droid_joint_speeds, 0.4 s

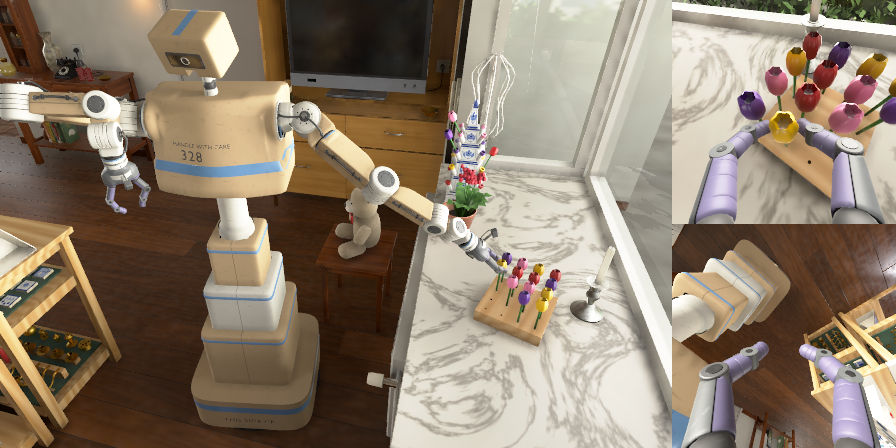R joints 120 30 -91 132 -84 37 -115, 244 -205 434, -15 -5 -99, 62 -78 -5, 36, tips 0 -27 146, 0 26 147. L joints 36 45 124 28 14 -2 30, 118 911 149, -8 76 -64, 99 11 1, 25, tips 0 21 146, 0 -21 146. Torso joints 575. Base. Camera 1297 476 1110, -82 -7 -56, -7 100 -2

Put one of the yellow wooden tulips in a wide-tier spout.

[0.00, 0.00, 0.00, 0.00, 0.00, 0.00, 0.01, 0.72, 0.000, 0.000, 0.000, 0.000, 0.000, 0.000, 0.51, -0.24, -0.38, 0.89, 0.28, -0.40, -0.21, 0.92, 0.000, 0.000, 0.000, 0.000, 0.000, 0.000, 0.000, 0.000, 0.000, 0.000]
